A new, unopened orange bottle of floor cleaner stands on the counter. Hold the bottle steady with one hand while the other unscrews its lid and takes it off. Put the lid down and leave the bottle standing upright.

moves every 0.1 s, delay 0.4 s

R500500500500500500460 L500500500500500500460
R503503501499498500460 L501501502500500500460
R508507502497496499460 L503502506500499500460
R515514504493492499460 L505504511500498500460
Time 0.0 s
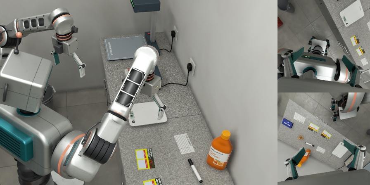C544 R508726462500600500417500555144e471706401 L424729525500600500583500445144e352701549

R521521506490488498467 L508505516500497500476
R527526507488484497500 L509507521500496500500
R531530508486481497500 L511508524500495500500
R534532509485480496500 L512508525500495500500
R535534509485479496500 L512508526500495500500
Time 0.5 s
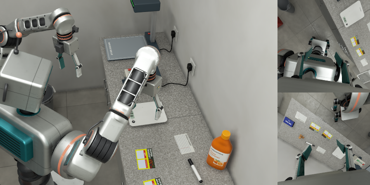C544 R513731463502600493412505548075e473706404 L425730528500600500585500447082e353702551

R536534510485479496500 L512508526500495500500
R536533509485479496500 L512509526500495500500
R536533509484479496500 L512509526500495500500
R536533510484480496500 L512509527501495500500
R535534510484480496500e524508519 L512509526501495500500
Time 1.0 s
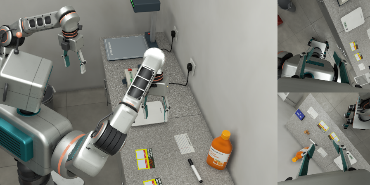C544 R526743467511596475403516520075e481706411 L429733538500600500588500452082e355704554

R536534510485479496500 L512509526501495500500
R536534509485479497500 L512509526500495500500
R536533510485479497500 L512509526500494500500
R535533510485479496500e523513516 L512510526500494500500
R536533510485479496500e525517514 L512510526500495500500
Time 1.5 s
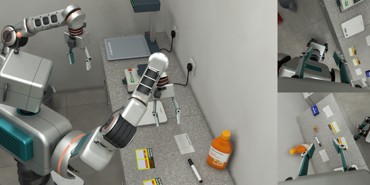C544 R538755471524589461403523492075e489708420 L433736547500600500591500458082e357707557

R536534510485479496500e525518513 L512510525501495500500
R536533510485479496500e523516514 L513510526501495500500
R536533511484479496500e520515515 L512511526500495500500
R535533511484479496500 L512511526500495499500
R535534511484479496500 L511512525500495500500
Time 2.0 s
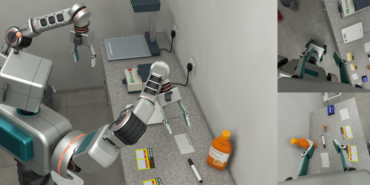C544 R552768475540578453411522461075e498713427 L437740557500600500593500465082e361710559

R536534511485479497500 L512513525501495500500
R536533511485479497500 L511513524501495500500
R536533510485479497500 L511515523500495500500
R533531511485480496500 L510516521500495500500
R531529510487481496500 L509517518500495500500
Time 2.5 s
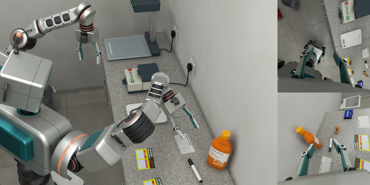C544 R566781480558565451426516434076e505719433 L442744567500600500596500471082e365714561

R526525508489484497500 L506516513
R521520506491487498500 L504514508501497499500
R514514505494491499500 L502511504
L501507503500498499500
R504504502 L500503501500499500500
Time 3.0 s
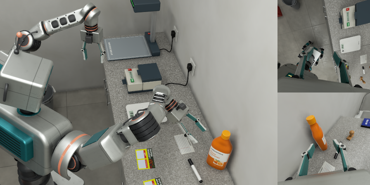C544 R579793484573553456446504416075e510724438 L445750575499600500597500477082e369718564

hold
hold
hold
R501501499
R506504496
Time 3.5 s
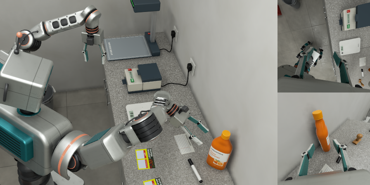C544 R582796485577550460453500412075e512726439 L445753576500600500598500479081e368719567

R513509492
R522516487
R530522483
R535526480
R537527478500500499494
R534525480
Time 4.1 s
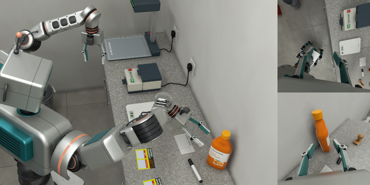C544 R586798484577550460453500412075e513728438 L445753576500600500598500479082e368719567

R530522482
R524517486
R518514488500500500500
R513510492e503505502
R509507495e500499504
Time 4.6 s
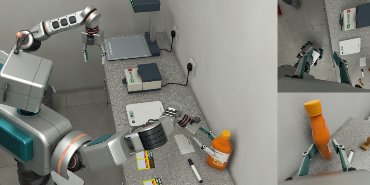C544 R599808477577550459453500412070e518737435 L445753576500600500598500479082e368719567

R506503497e500498505
hold
hold
R500501500500500500484
hold
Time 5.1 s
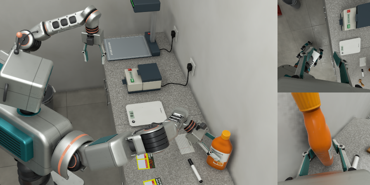C544 R605812474576550459453500412069e519739435 L445753576500600500598500479082e368719567

hold
hold
hold
hold
R499496500500500500494
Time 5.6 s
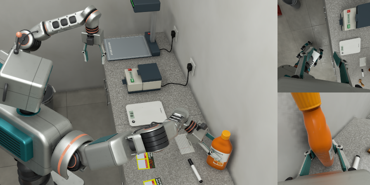C544 R605812473577550459453500412059e519739436 L445753576500600500598500479082e368719567

R498491500
R496481501
R493471505
R483466516
R472467528500499499500
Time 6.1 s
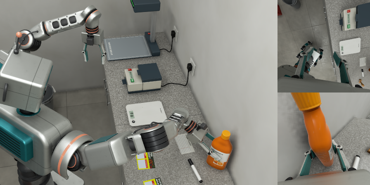C544 R605812473576550459453500412058e519738435 L446753576500600500598500479082e368719567

R464476539499492499500
R459485545499485499500
R457493547500479500500
R456496548500476500500
R457498548500474500500
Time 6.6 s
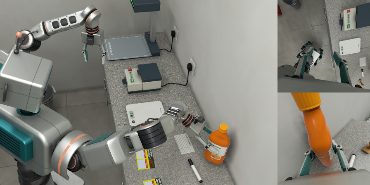C544 R598802480577550461454500411058e515731437 L446753576500600500598500479082e368719567

R457498549500474500500
R457498549500474500500
R456497549500474500500
R456498549500473500500
R456498549500473500500
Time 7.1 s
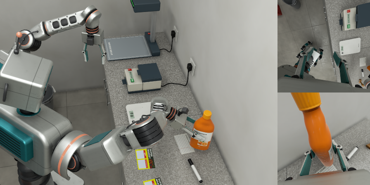C544 R579801499586550489487500401058e512727434 L446753576500600500598500479082e368719567

R456498548500474500500
R455498548500474500500
R454498547500474500500
R453498546500473500500
R453497545501473499500
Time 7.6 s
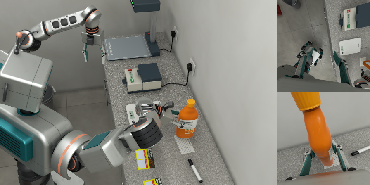C544 R564801516585550516519500402058e511726432 L446753576500600500598500479082e368719567

R452497543501473500500
R450497542501473500500
R449498541500473500500
R448498539500473499500
R447498538500473499500e503505504
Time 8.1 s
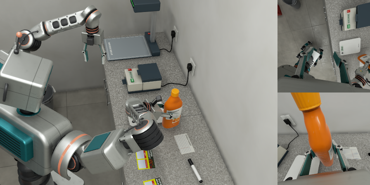C544 R546801533574550544551500414058e513728431 L446753576500600500598500479082e368719567

R446498535501474500500e504506502
R444497534501474500500e504505504
R443497531501473500500e503505504
R442497528501473500500
R441497525500473500500
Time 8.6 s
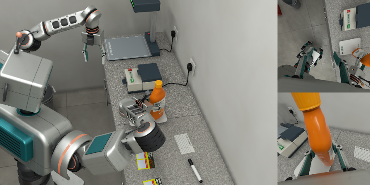C544 R526801547554550567578499437058e514731432 L446753576500600500598500479082e368719567

R440497523500473500500
R439497522500473500500 L500500500
R438497521501474500500e508512511
R439497521501474500500e511516513
R439498520501474500500e510516518
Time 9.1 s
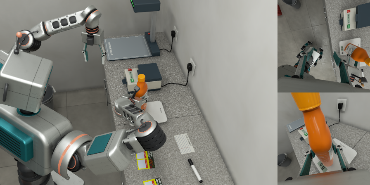C544 R501801559525551583596500472058e515732434 L446753576500600500598500479082e368719567

R440499521501473500500e510516521
R439501520501473500500e509515525
R440503520501473501500e508517530
R441505520501474501500e506513533
R443505520501479501500e506516537
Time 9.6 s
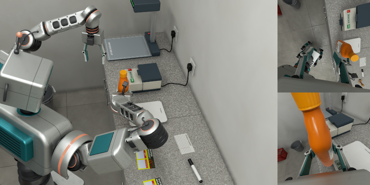C544 R479801565498551586600500503058e518736441 L446753577500600500598500479082e368719567

R447505518501484500500e505517538
R456504515e505520535
R466504511501495501500e504520529
R477502508e502517521
R484500505e502511513
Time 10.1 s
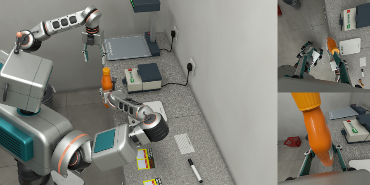C544 R454804573470551581594500535058e520741454 L446753576500600500598500479082e368719567

Re500504507
hold
hold
R500499500
hold
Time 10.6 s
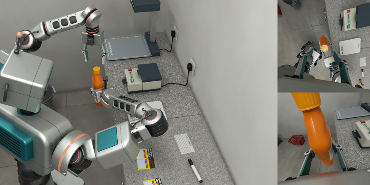C544 R446806576467550580593500538058e521747463 L446753576500600500598500479082e368719567

R499498499501500500500
hold
R500498499
hold
L500501499
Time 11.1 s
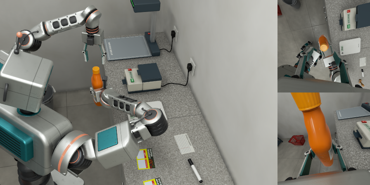C544 R446806576467550580593500538058e521747464 L446753577500600500598500479082e368719567

L499508499
L500518500500500500493
L500528500
L500533500500500500486
L500532500
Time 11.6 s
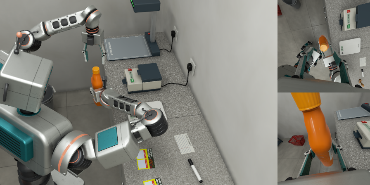C544 R446806576467550580593500538058e521747463 L446754576500600500598500479081e368719567

L500528499500500500492
L500521499
L500515499
L499509500
hold
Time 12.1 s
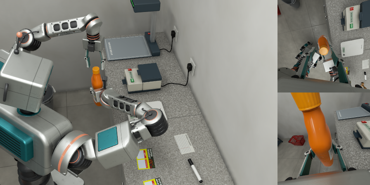C544 R446806576467550580593500538058e521747463 L446766577500600501598501479060e365724575

hold
L500500500500500500460
L500500499500500500460
L500499499500500500460
L500499499500500500460
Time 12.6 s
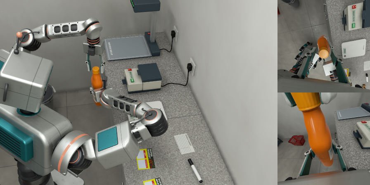C544 R446806576467550580593500538058e521747463 L446769577500600500598500479060e364725577

L500499499500500500490
L500500499500500500490
L500500499500500500490
hold
hold
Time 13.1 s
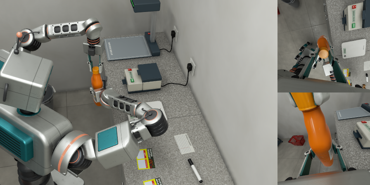C544 R446806576467549580593500538058e521747463 L446769577500600501598501479038e364725577

hold
L499499500
hold
hold
hold
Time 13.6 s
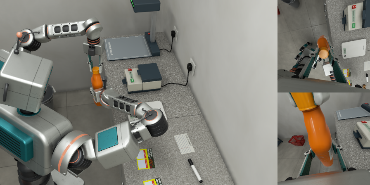C544 R446806576467549580593500538058e521748463 L446769577499600501598501479038e364725577

hold
hold
hold
L499499499500492500500
L499499499500483500500
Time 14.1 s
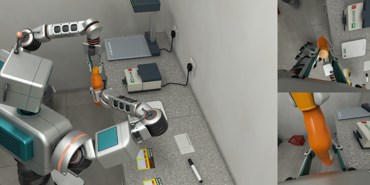C544 R446806576467550580593500538058e521747463 L446769577500600500598500479038e364725577

L500499499500471500500
L500499500500459499500
L500499500500446499500e500505505
L500499500500437499500
L500499500500430500500
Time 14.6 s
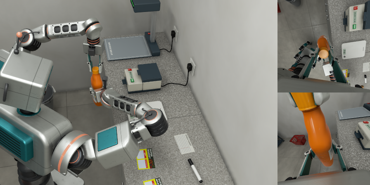C544 R446806576464549579591501541058e521747463 L446769576499600501600501494038e364725577

L500499500500427500500
L500499500500425500500
R500498499500500500500 L500499500500423500500
L500498499500423500500
L500498499500423500500
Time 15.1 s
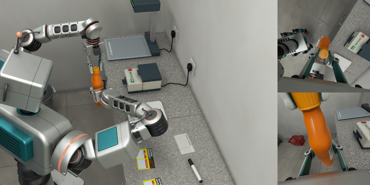C544 R446806576467550580593500538058e521747463 L446769577499600500570500571038e365727578

L499499500501423500500e501505504
L499499500501422500500
L499499500501422500500
L500499500500422500500
L500498500501423500500
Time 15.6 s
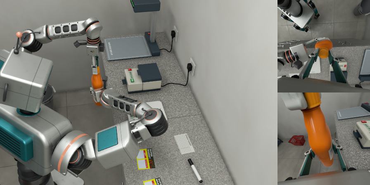C544 R446806576467550580593501538058e521747463 L446769576500600500475500597038e365728579

R500498499 L500498500501423500500e504508504
L500498500501423501500
L500499501500422501500
L500499501500422501500
L499498500500422500500
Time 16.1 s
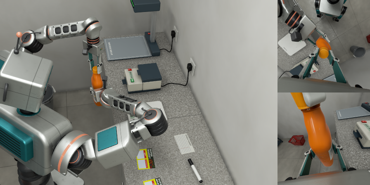C544 R446806576467550580593501538058e521747463 L446769576500600500408501538038e366730581

L499497499501422501500
L499497499501423501500
L499497500500423501500
L499498500500423501500
R500499499 L499497500500422501500
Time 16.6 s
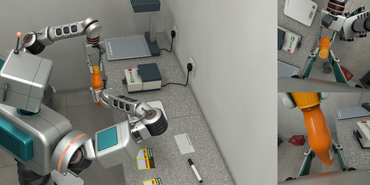C544 R446806576467550580593500538058e521747464 L446768577501600500420500440038e367734583

L499497499500425501500
L500497499500437501500
L500499498500454500500e505509502
L499499499500472500500
hold
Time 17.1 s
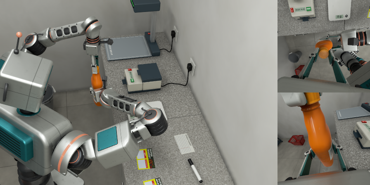C544 R446806576467550580593500537058e521747464 L445767577500600500511500401038e368736583

hold
L500499499
hold
hold
L500496500
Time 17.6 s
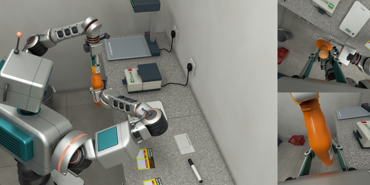C544 R446806576467550580593500538058e521747463 L446767577500600500550500413038e370738584

L500490500
L501480501500501500500
L504474504500502500500
L514480516501503499500
R501498499 L524491528501504498500
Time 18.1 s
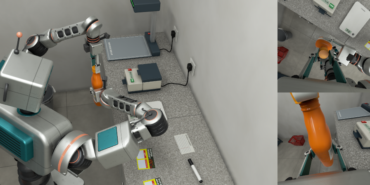C544 R446806576467550580593500538058e521747463 L446766577500600500550500414038e370737583

R504498498 L531509537501504498500
R509497497 L532524539502504498500
R517494493501501500500 L529537535502504497500
R527492489501504500500 L524545530503504497500
R539490485501511500500 L521551526502504497500
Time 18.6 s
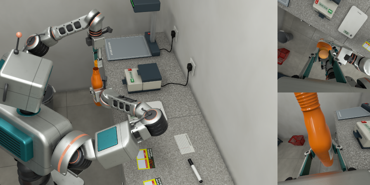C544 R446806576467550580593500538058e521747463 L452762585501600499546499411038e376733573

R550489482500518500500 L519555523502505497500
R557489479500523500500e504501459 L518556521502505497500
R560488478500526500500 L516556519502505497500
R561490478501527500500 L514557518502504497500
R562493478501527500500 L513558516501504498500
